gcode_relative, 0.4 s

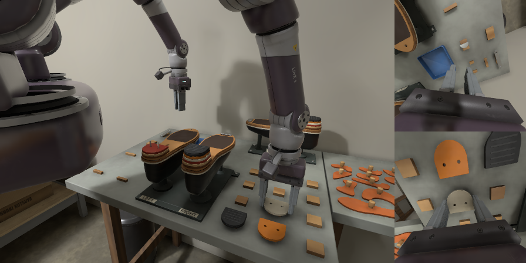R 502 -188 21, 0 1 -100, -52 85 1, 57. L 495 303 179, 0 1 -100, 5 100 1, 24. Base. Camera 107 -452 359, 50 80 -32, 85 -53 -1

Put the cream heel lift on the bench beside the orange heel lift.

T1 G91 G1 X0.0 Y0.0 Z0.0 A0.1 B0.0 C0.0 S68.8
T2 G91 G1 X0.3 Y0.1 Z-0.2
